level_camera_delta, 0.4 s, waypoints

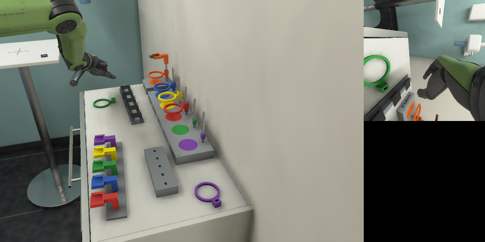R -291 503 1125, 69 60 41, -54 5 84, 19, tips 15 23 124, 16 71 125, 6 44 74, -10 40 66. Base. Camera 602, 0 54 84, 100 0 0

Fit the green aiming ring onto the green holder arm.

R501549448503529507499t500500500i500500500m500500500r500500499
